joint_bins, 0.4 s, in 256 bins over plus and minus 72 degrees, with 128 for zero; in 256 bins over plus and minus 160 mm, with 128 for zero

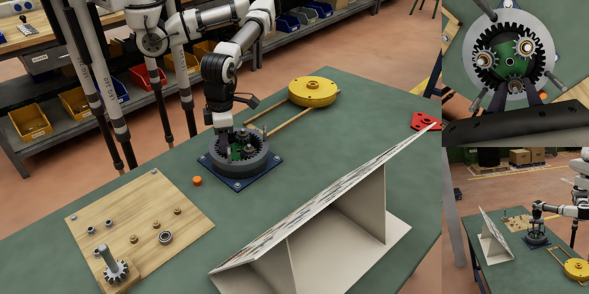R joints -59 100 92 129 82 82 54, 611 -41 71, -1 -1 -100, 83 -56 0, 35. Torso joints 650. Base. Camera 1132 -438 591, -62 46 -63, 64 76 -8

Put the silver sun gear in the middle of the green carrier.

128 133 119 126 118 133 129 82 128 128 128 128
